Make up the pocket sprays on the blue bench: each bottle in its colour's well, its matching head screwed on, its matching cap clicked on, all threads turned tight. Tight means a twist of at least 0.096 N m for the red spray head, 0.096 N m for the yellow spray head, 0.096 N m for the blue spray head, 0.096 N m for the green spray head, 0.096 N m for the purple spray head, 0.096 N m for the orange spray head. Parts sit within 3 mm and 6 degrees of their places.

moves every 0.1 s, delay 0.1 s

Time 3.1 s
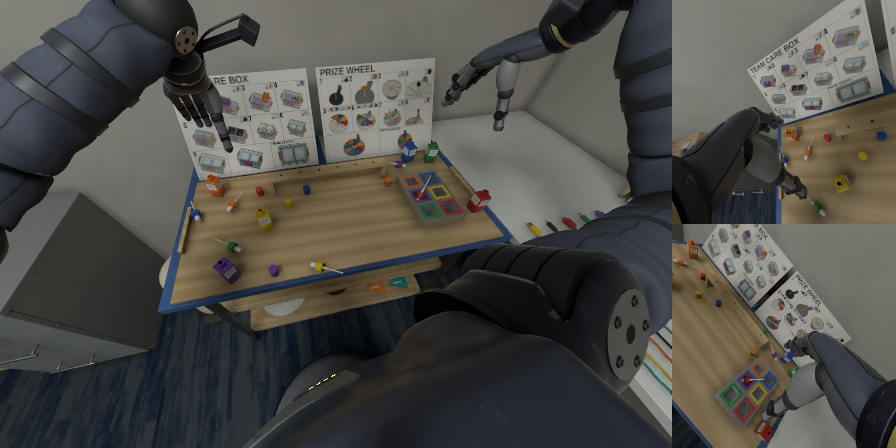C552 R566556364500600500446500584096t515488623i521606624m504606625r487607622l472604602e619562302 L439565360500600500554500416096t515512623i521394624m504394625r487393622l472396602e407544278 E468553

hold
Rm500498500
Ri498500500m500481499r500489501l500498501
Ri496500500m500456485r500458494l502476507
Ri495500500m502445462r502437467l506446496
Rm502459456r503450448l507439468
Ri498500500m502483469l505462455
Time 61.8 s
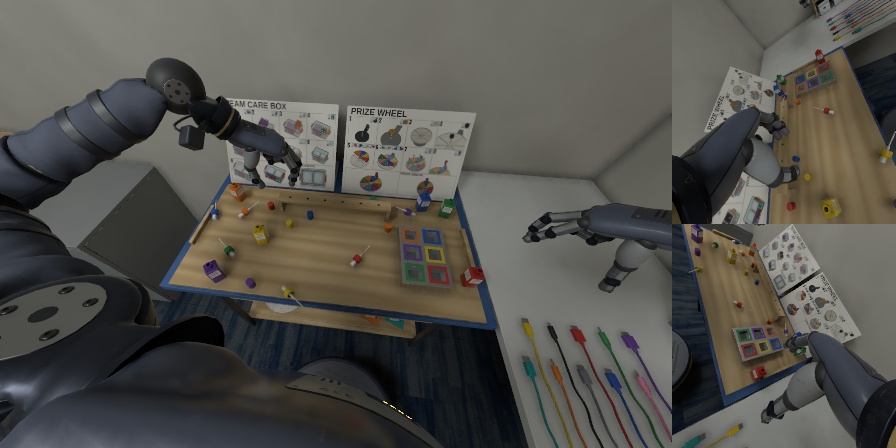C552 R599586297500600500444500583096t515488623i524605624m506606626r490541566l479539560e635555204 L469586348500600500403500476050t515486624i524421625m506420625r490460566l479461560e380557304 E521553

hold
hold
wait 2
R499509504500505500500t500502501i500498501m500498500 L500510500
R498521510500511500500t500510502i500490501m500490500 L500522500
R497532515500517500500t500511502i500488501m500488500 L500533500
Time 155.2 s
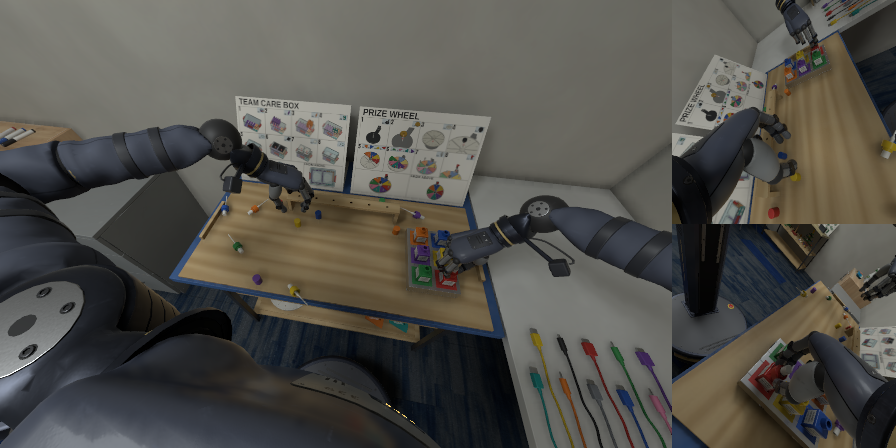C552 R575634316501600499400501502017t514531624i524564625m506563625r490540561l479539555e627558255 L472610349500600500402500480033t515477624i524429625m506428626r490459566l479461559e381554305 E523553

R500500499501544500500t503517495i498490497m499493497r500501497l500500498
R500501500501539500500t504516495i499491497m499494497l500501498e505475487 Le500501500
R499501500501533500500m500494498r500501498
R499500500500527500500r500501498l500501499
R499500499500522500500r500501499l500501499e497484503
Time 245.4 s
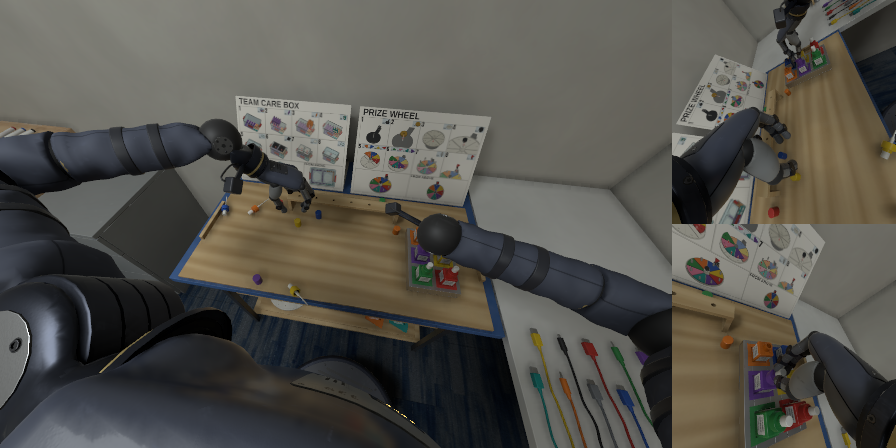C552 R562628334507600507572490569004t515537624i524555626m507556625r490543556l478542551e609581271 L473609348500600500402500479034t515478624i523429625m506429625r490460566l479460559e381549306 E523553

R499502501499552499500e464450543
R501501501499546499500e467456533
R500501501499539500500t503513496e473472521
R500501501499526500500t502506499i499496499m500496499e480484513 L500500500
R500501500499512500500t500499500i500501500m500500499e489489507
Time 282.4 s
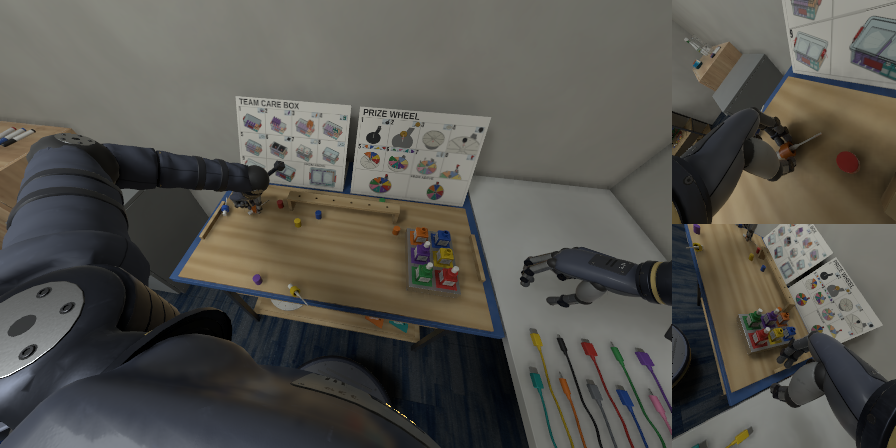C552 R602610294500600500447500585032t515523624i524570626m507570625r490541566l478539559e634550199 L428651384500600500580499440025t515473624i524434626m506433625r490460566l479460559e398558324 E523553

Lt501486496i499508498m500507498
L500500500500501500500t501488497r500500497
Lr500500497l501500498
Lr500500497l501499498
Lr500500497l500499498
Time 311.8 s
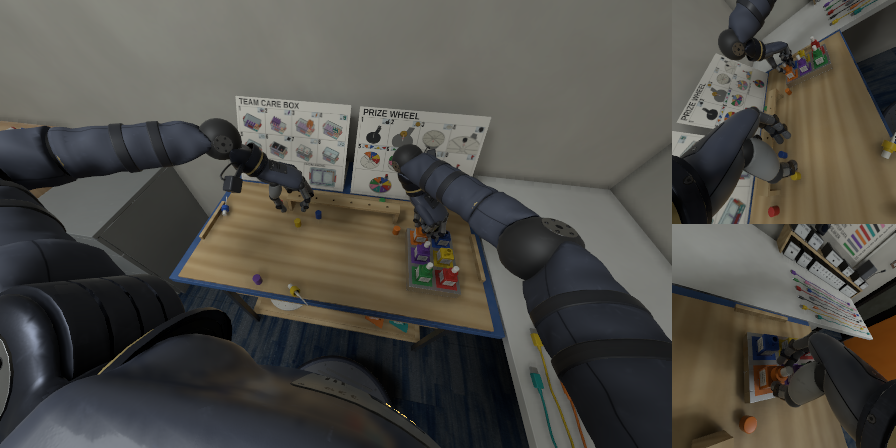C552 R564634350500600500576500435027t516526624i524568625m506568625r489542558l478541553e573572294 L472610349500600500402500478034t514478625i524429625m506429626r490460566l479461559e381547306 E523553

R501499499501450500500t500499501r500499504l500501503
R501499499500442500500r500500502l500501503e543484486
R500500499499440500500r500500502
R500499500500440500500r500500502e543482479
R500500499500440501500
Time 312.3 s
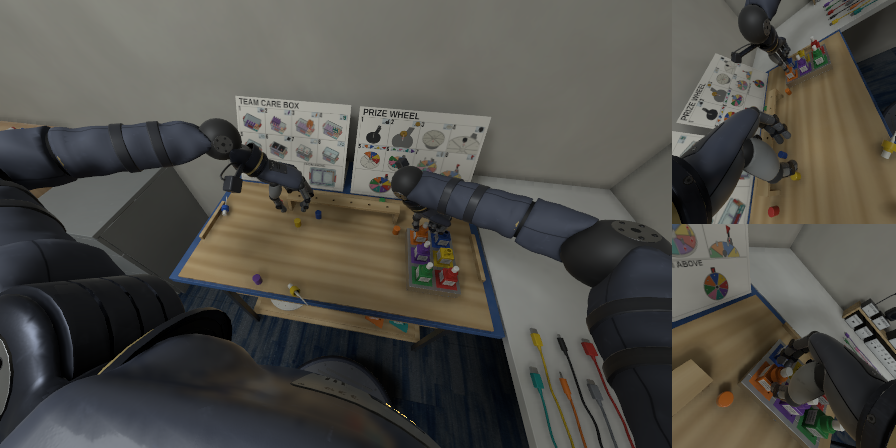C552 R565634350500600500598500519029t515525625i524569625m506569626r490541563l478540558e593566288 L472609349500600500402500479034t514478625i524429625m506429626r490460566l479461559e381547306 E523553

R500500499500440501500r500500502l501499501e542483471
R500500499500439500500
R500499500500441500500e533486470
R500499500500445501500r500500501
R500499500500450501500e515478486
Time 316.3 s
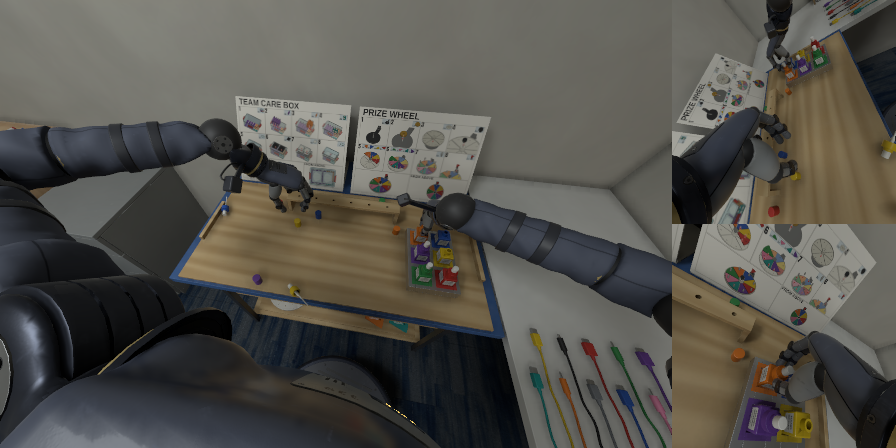C552 R565634350499600501548500588017t515531624i523563625m506564625r490543556l478542551e611572272 L472610349500600500402500478034t514478625i524429625m506429626r490460566l479461559e381547306 E523553

R499500500499562500500t502515495e453514531
R500501499498562500500e451506530
R499501498498561499500e452489530
R499500499499561499500e454484526
R500500500499556500500t502517494i499492497m500492497e457491520
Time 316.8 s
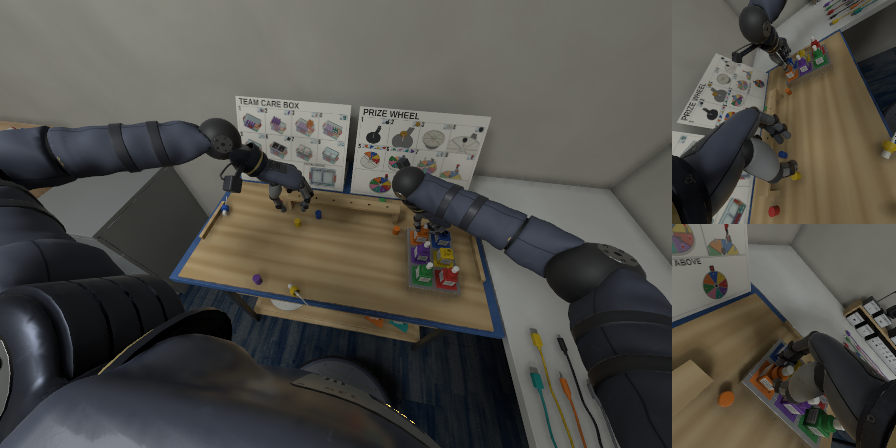C552 R565635350499600501600501496017t515531624i523563625m506564625r490543556l478542551e588575288 L472610349500600500402500478034t514478625i524429625m506429626r490460566l479461559e381547306 E523553

R499500500499545500500i499491497e465495512
R499500499499531500500t501510498i499495499m500495499
R500499499500514500500t500501500i499500500m500499500
Rt500499500i500501500m500501500
Rt500498500i500503500m500503500
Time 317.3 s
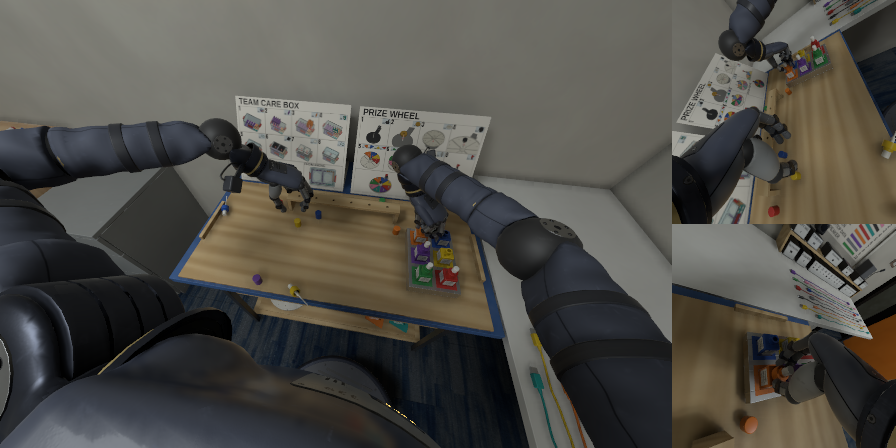C552 R564634350500600500573500432019t515530624i524563625m506564625r490543556l478542551e573572294 L472610349500600500402500478034t514478625i524429625m506429626r490460566l479461559e381547306 E523553

Rt500497499i500504500m500504499
hold
hold
Rt500498500r500499501l500499501
R501500500500497500500i500501500m500500501r500499502
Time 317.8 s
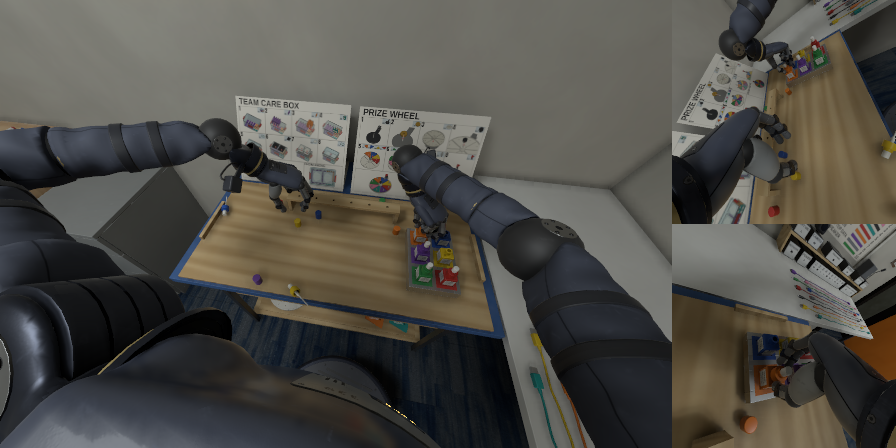C552 R564634350500600500574500433026t514527623i523568625m506568624r490543556l478542551e573572294 L472610349500600500402500478034t514478625i524429625m506429626r490460566l479461559e381547306 E523553

R501500500500486500500t501498501m500501501r500498506l501498505
R500499500500471500500m501501501r500499504l501499504
R500499500500455500500r501498504e534490491
R501499500500445500500r500498503l501499503
R501500499500441500500r500499503e545481483
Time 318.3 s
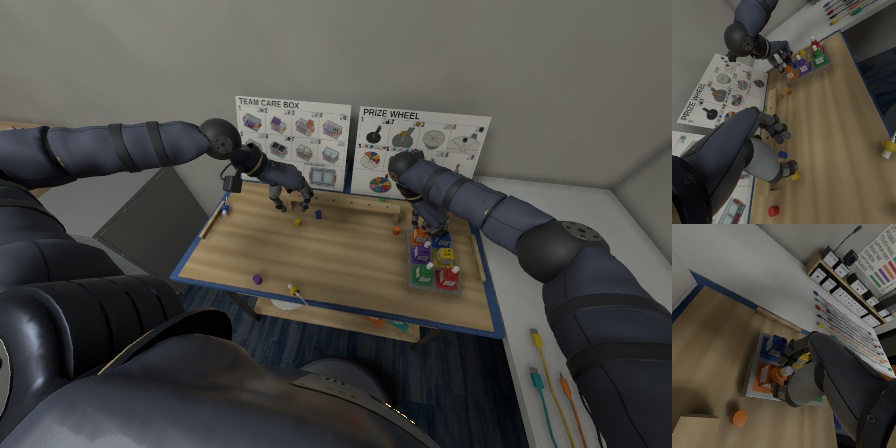C552 R564634350500600500594500467030t515524624i523569625m506569626r490540561l478540555e582571292 L472610349500600500402500478034t514478625i524429625m506429626r490460566l479461559e381547306 E523553

R500500499500440500500
R500499499500440500500r500501502l500500502
R499499499500440501500e543483472
R500499499500439501500
R500499500500440500500e536485469
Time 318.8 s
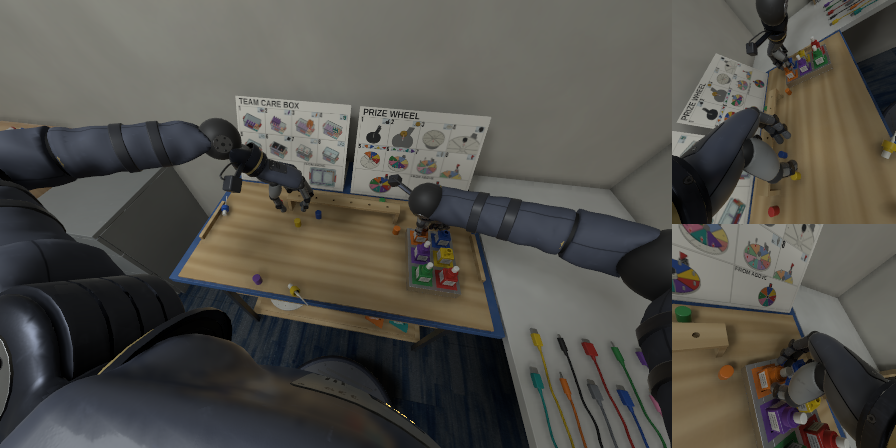C552 R565634350500600500572500569030t515524624i523569625m507569626r490540565l479539559e604562281 L472610349500600500402500478034t514478625i524429625m506429626r490460566l479461559e381547306 E523553

R500500500500443500500
R500499500500446501500e518480482
R500499501500457502500e509476491 Le500500500
R501498502501469502500
R501499502501475501500
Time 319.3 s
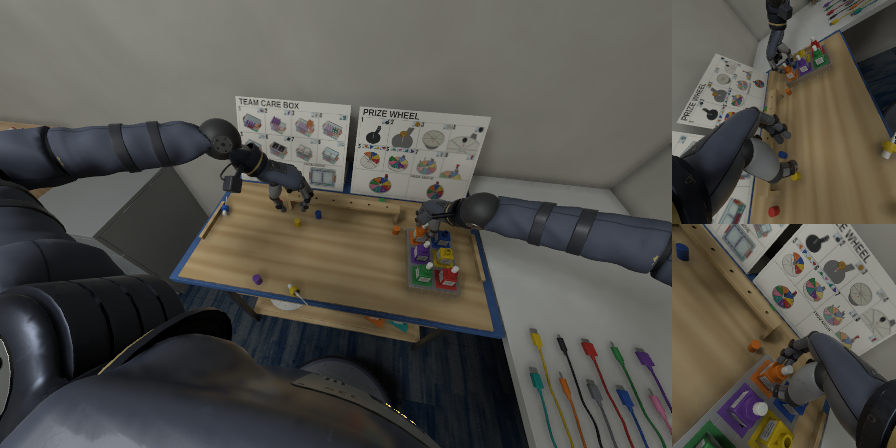C552 R564634349500600499481501598030t515524624i523569625m507569626r490540566l479539559e616552270 L472610349500600500402500479034t514478625i524429625m506429626r490460566l479461559e381547306 E523553

R501499501500476500500
R500499501500476500500
R500499502501474500500e505528494
R500500501500472500500e505542492
R501501499500471500500e500545494
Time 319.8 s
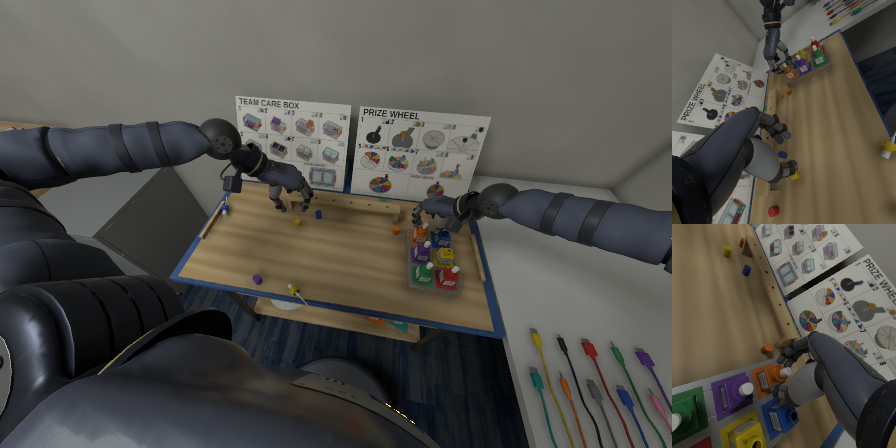C552 R564633350500600500440500580030t515524624i523569625m507569626r490540566l479539559e617553269 L472609349500600500402500478034t514478625i524429625m506429626r490460566l479461559e381547306 E523553

R501499499501471501500e494538500
R501500500500464500500e483538509
R500500500500454499500
R499501500500451500500
R499500501500457500500
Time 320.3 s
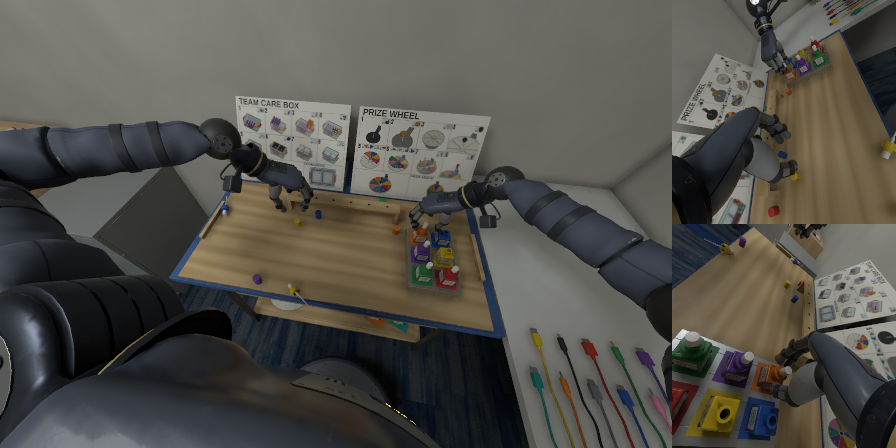C552 R565634350500600500404500528030t515524624i523569625m507569626r490540566l479539559e611573272 L472609349500600500402500478034t514478625i524429625m506429625r490460566l479461559e381547306 E523553

R499500500500469500500t500505500i500496500m500494500
R500499500500485499500
Rt500505500i500496500m500494500
Rt500501500i500501500m500499499
R500501500500506499500t500510497i500497499m499495497r500500499l500500499
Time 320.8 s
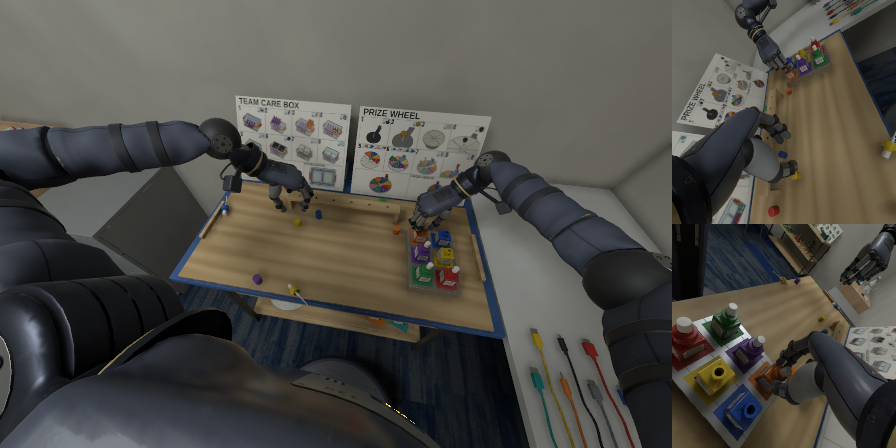C552 R565634350499600500402499483022t515528625i523565625m507564626r490540566l479539559e600574282 L472609349500600500402500478034t514478625i524429625m506429626r490460566l479461559e381547306 E523553

R499501500500519500500t501520494i499492498m499491496r500500497l501500498
R500501500500532500500t502525491i498488497m499488495l501500497
R501500499500542500500t503525490i498488496m500487494r500500497
R501500500500547500500t503527488i498487495m500485493r500500497l501500497e533490469
R500500499501544501500t504530487i498485494m500484493
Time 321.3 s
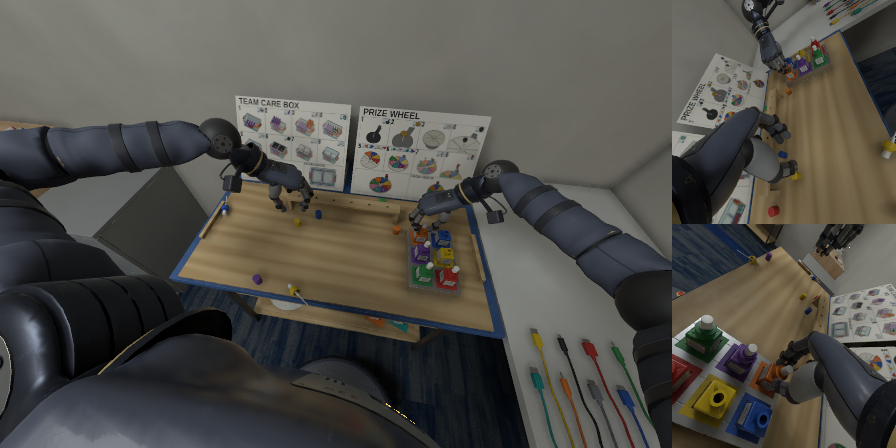C552 R565634350500600500403501524017t515532624i523564625m506563625r490540563l479539557e610575273 L472609349500600500402500479034t514478625i524429625m506429626r490460566l479461559e381547306 E523553

R500499499501537500500t504531486i498485494r500500497l500500498
R500500499500534500500r500501497l500500498e513484489
R500499501500533500500t504530486i498486495e508479496
R500500500500532500500
R500500499500532500500t504528488r500501498l500501499
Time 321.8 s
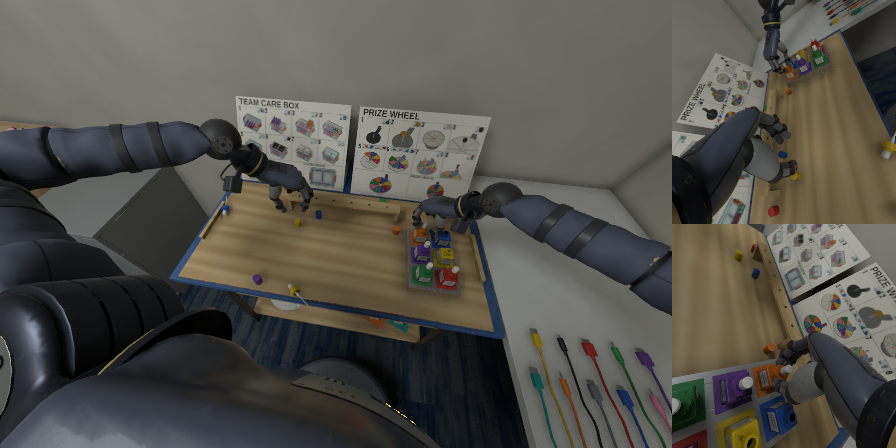C552 R565634350500600500441500581016t515532623i524563624m507563625r490540558l479539553e619567265 L472610349500600500402500478034t514478625i524429625m506429626r490460566l479461559e381547306 E523553

R500500499500532500500
R500500500500536500500
R499500500500543500500t503527489i497487496m498486494r499501499l500501499e489511511
R499500500500549500500
R499500501500554500500e474515525
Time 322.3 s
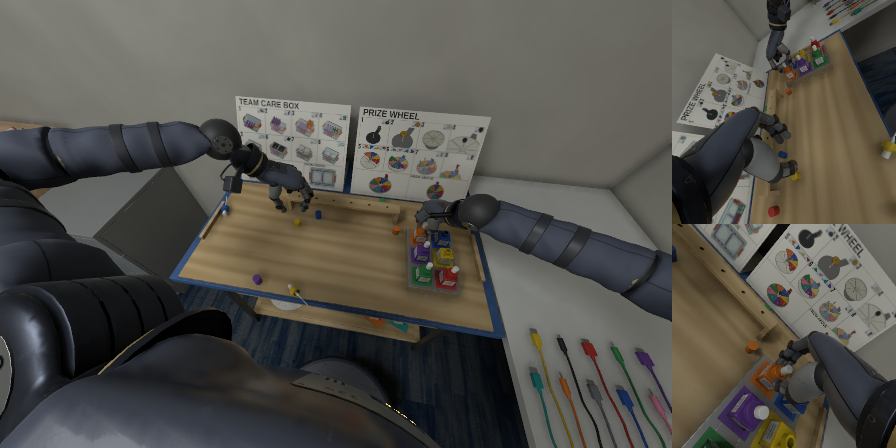C552 R565635350500600500502500600017t516532623i524563625m507563625r490541557l479540552e617568266 L472610349500600500402500478034t514478625i524429625m506429626r490460566l479461559e381547306 E523553

R500500501499559500500t503525489r500501499l500501499
R500500500499561500500e459514533
R499500500499561500500
R499500500499562499500t503527489i498486495r500501500e451513529
R499501499498562500500e451498530
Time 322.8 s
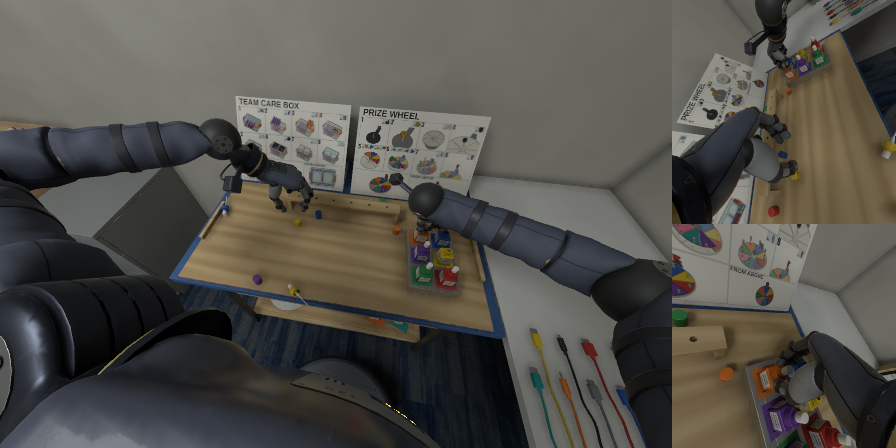C552 R565634350499600501588500548017t514531623i523563625m506563625r490543555l478542551e600576281 L472610349500600500402500478034t514478625i524429625m506429626r490460566l479461559e381547306 E523553

R499501498498562500500t508528489m500485494e453484529
R500499499499560500500e456488522
R500499498499550500500t513527489i498490496e462495516
R499499498499538500500t516526490i499493498m499483493e471495509
R498499498500522500500t519525491i499495498
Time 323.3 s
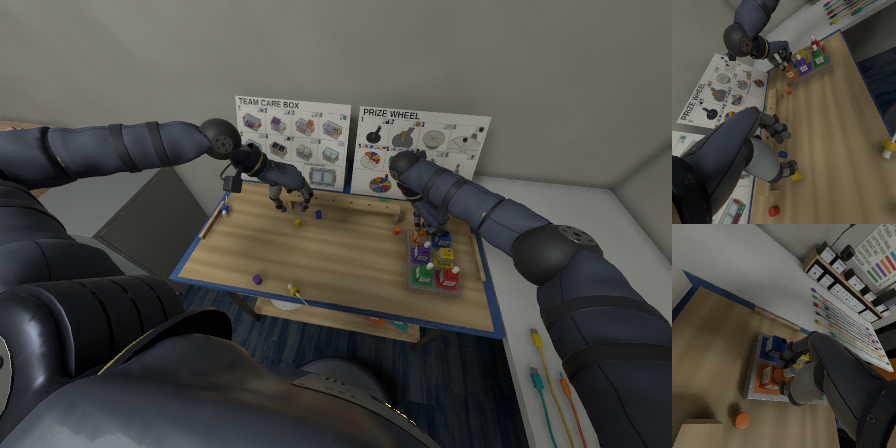C552 R565635350500600500585500447014t504532622i523558623m507565625r490543556l478542551e577573293 L472610349500600500402500478034t514478625i524429625m506429626r490460566l479461559e381547305 E523553

Rt520524491i499498499m498483492
Rt511521492i499500500m498481492
Rt499514495i499498500m498480491
Rt495507498i499494499m499489496 L499500499500501500500t501503500i500498500m500497500
R496500501t494499501i500498499m500496498r500499502l500499501 L498502497500507500500
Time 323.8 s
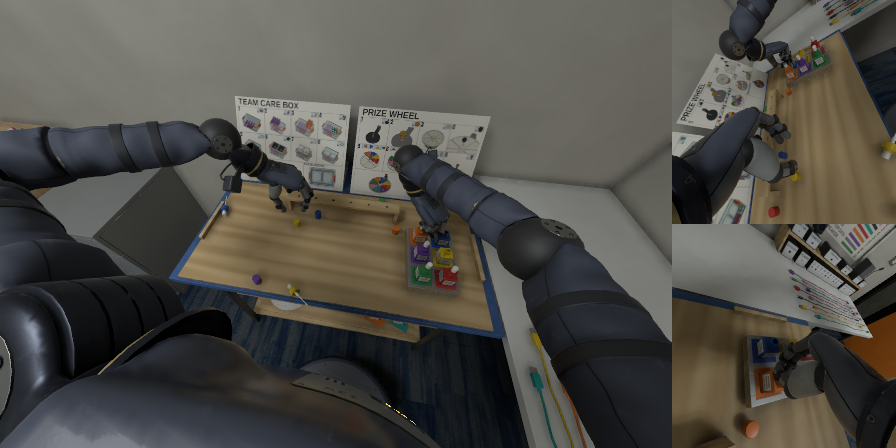C552 R565634350501600500573499431000t523548618i522558623m506558623r490543556l478542551e572572294 L472609349500600500402500479034t514478625i524429625m506429626r490460566l479461559e381547306 E523553

R496499502500500500500t493486505i501506501m501506501r500499504l501499503 L498505493500513500500i500498500
Rt493476506i501511502m501512502r500498508l501498507 L498507489500520499500e503505505
Rt492473506i501510502m500512502r500499505l501499505 L498508486500526500500e504505507
R496501499500500501500t492474504 L499510484500530500500
R499499499t494484501m500502500r500500502l500500502 L500510483500532500500
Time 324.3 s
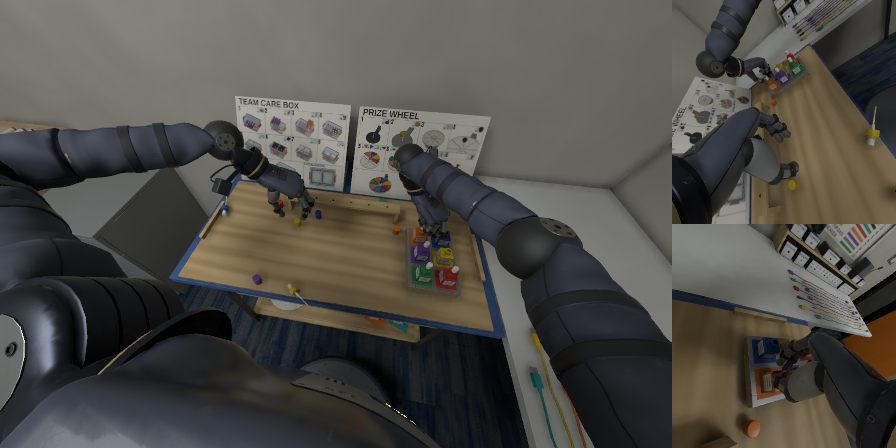C552 R565634350501600500572499431023t518530624i523568626m506568625r490541563l479539556e572572295 L472612344500600500400500507039t515480625i524426625m506426626r490460566l479461559e382548308 E523553

R502488499500499500500t499498500e506485503 L501510483500533500500
R502477499500497500500t501504500r500500502l500500502e511474503 L502510483500534500500
R504472496500492500500t502506500e520472499 L501510482500534500500
R507475490500485501500r500499501e530475495 L499510482500533500500
R511482484500476500500r500499501e538471489 L499510482500533500500
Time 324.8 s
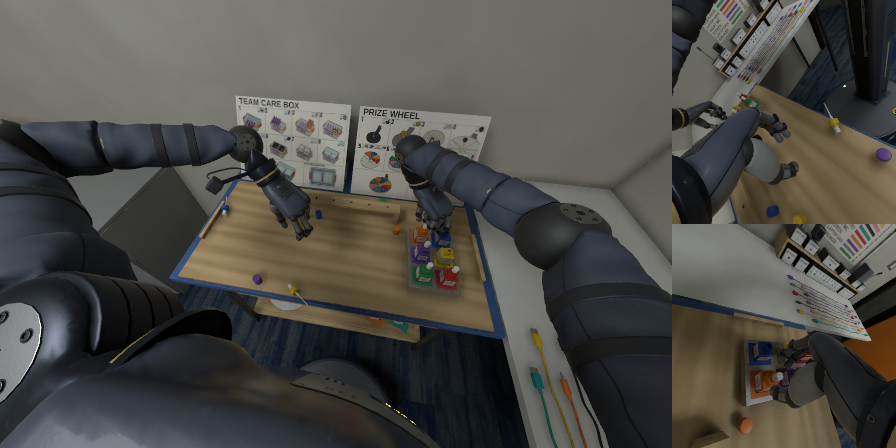C552 R566626349501600501576499435034t514521625i524570626m506571626r490541565l478539559e577564295 L472617335500600500422500563039t515480625i524426625m506426626r490460566l479461559e390547316 E523553

R514490478499469500500e541465485 L500510482500533500500
R515494475499466500500e540469481 L501510483500533500500
R515495475499466500500e539475477 L500510483500532501500
R515495476499466500500 L500510483500532501500
R515495477499466500500 L499511482500533500500e524500516
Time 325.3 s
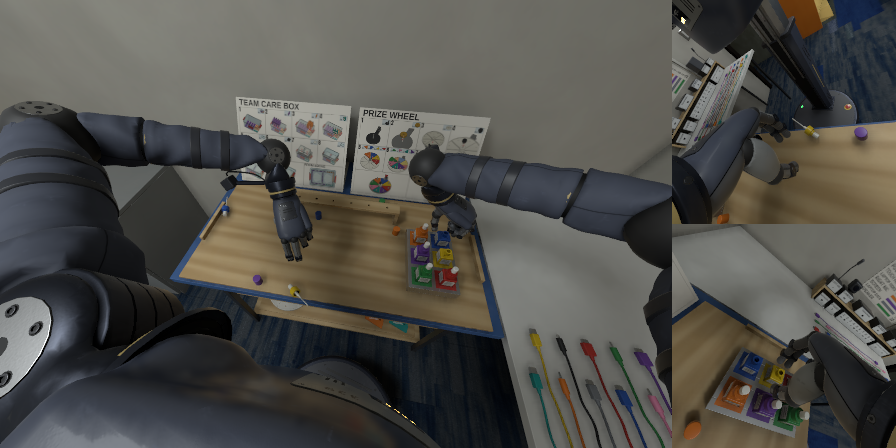C552 R573621339501600501599499483032t515523625i524570626m506571626r490540566l478539559e598549286 L472623326501600500472500596039t515480625i524426625m506426626r490460566l479461559e400547326 E523553

R514493477499466500500 L500510482500533500500
R514494477499465500500 L500510482500533500500
R515495476500465501500 L500510482500533500500
R515494476500466501500 L500510483500532500500e527500513
R515494476500466500500 L500509483500531500500
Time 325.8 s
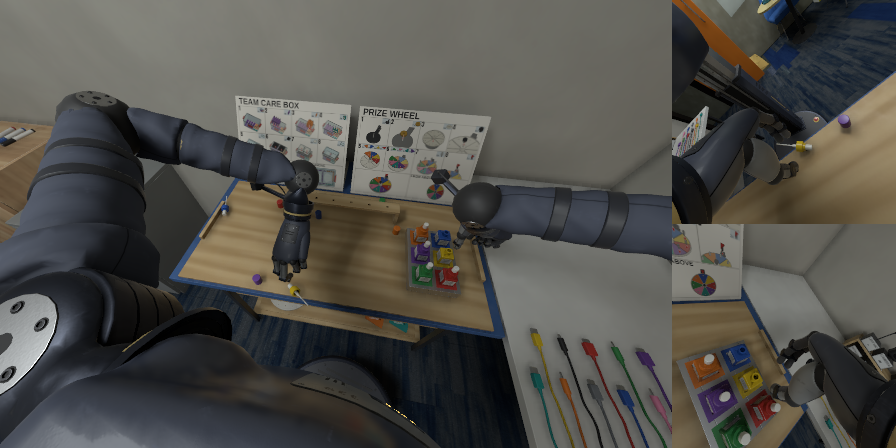C552 R581617326500600501589499546032t515523625i524570626m506571626r490540566l478539559e617541268 L471629317501600500532500595039t515480625i524426625m506426626r490460566l479461559e413547334 E523553

R515494477500466500500 L499509484501530501500
R515494477500466500500 L500511487500524500500
R515495476500466500500e522500437 L500514492500516500500
R515495476500466500500e517501435 L500514496500508500500
R515495477499466500500e512508436 L500512499
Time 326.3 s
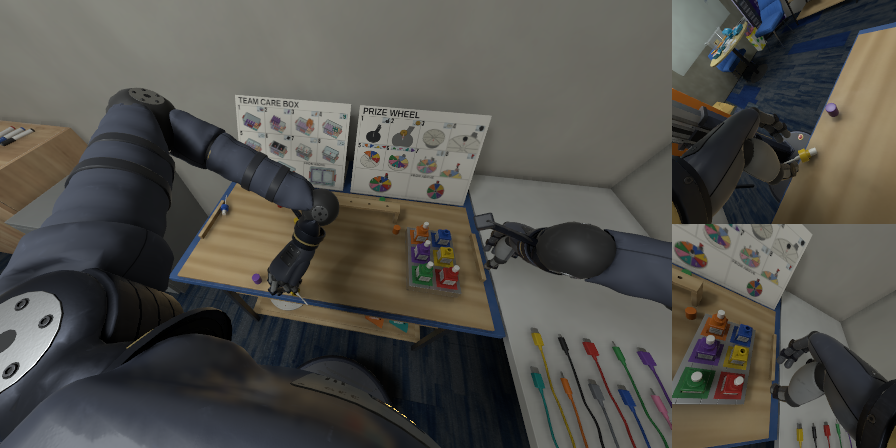C552 R588614314500600501545499589032t515523625i524570626m506571626r490540566l478539559e632540237 L471634310501600500572500569039t515480625i524426625m506426626r490460566l479461559e425549339 E523553

R515495477499466500500e506515440 L499507500
R515495478500466500500 L500502500
R514495479500468500500
R513495480500469500500
R512495482500472500500
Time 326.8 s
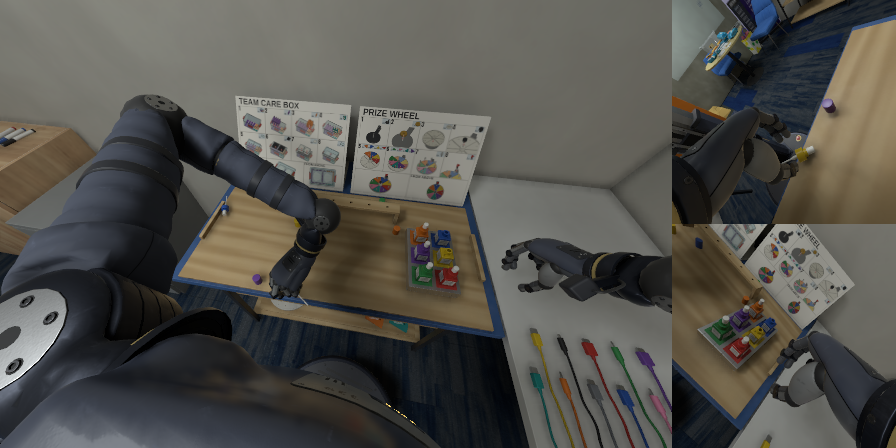C552 R596612302500600500485500599032t515523625i524570626m506571626r490540566l478539559e635546208 L471638309500600500574500568039t515480625i524426625m506426626r490460566l479461559e427551340 E523553

R511496485500475500500
R508497489500481500500
R504498492500488500500
R502499495499494500500
R501500498499497500500
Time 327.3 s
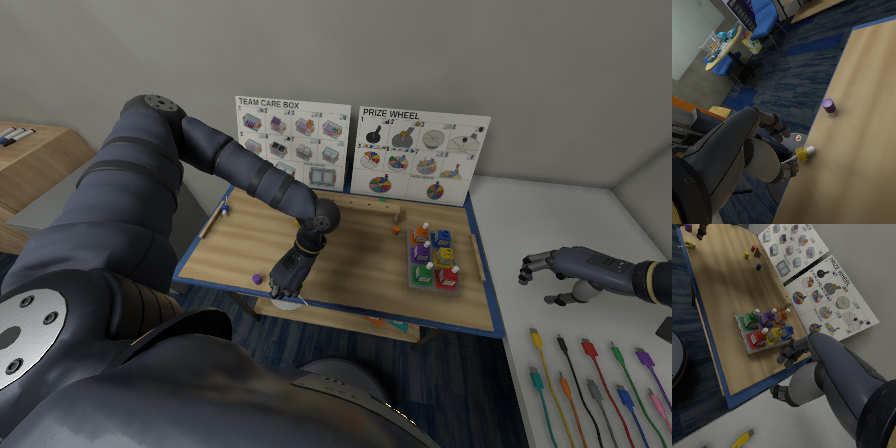C552 R601610295500600501449499586032t515523625i524570626m506571626r490540566l478539559e634549199 L471638309501600500574500568039t515480625i524426625m506426626r490460566l479461559e427551340 E523553

hold
hold
hold
L500510500
L500520499500499501500
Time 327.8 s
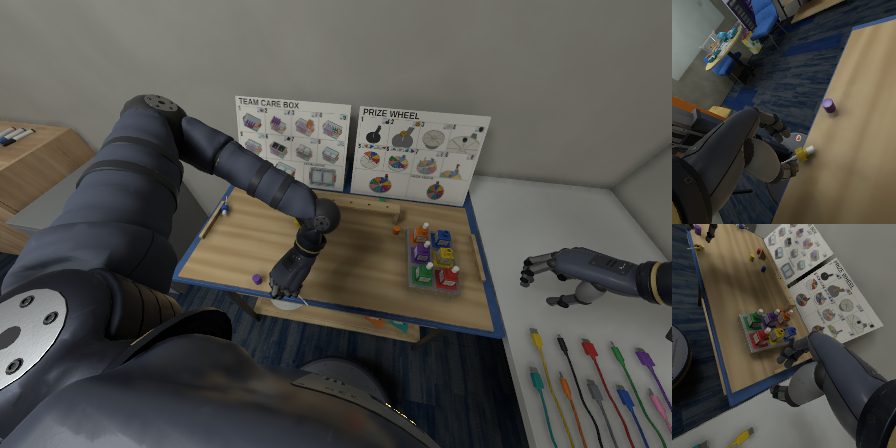C552 R601610294500600500447500585032t515523625i524570626m506571626r490540566l478539559e634549199 L471638309501600500574500568039t515480625i524426625m506426626r490460566l479461559e427551340 E523553

L500525499
L500523500
L499518500e499516499
L499511500t500494500i500504500m500505500e496514498
L499506500t500487500i500512500m500513500e496510498
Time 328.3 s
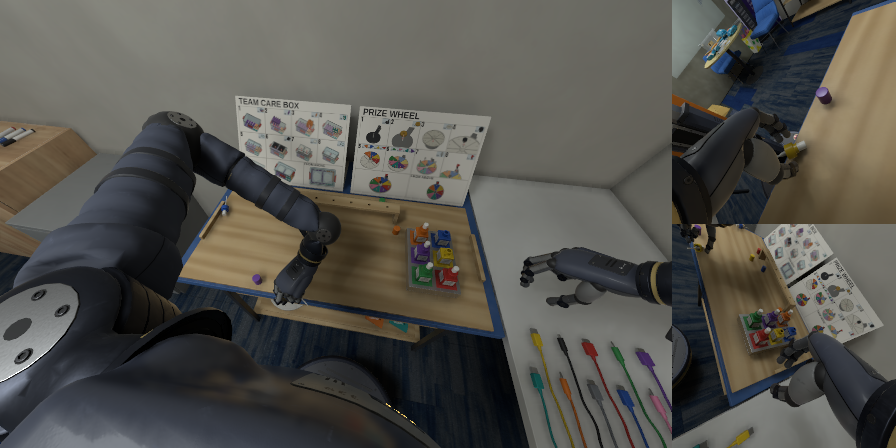C552 R601610294500600500447500585032t515523625i524570626m506571626r490540566l478539559e634549199 L471649309499600500573500568039t515480625i524426625m506426626r490460566l479461559e430559340 E523553

L500502500500499500500t500494499i500502500m500502499e498504499
L500501500500499500500t500497500i500503500m500503500e499500500
Lt500499499i500502499m500502499
Lt500494499i499506499m500506499r500500499l500500499
Lt501488497i499507499m500507498r500500497l500500497
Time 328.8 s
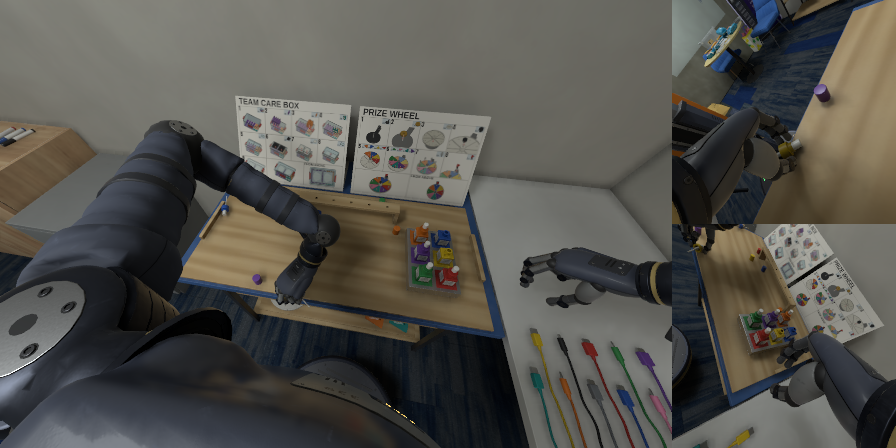C552 R601610294500600500447500585032t515523625i524570626m506571626r490540566l478539559e634549199 L471651309500600500572500569024t515472624i524433625m506434625r490460566l479461559e429561340 E523553

L500499500500501500500t501486496i499507498m500508497
Lr500500497l501499497
Lr500500497l501499498
Lt500488497i499505499l501499498
Lr500500497l500500498
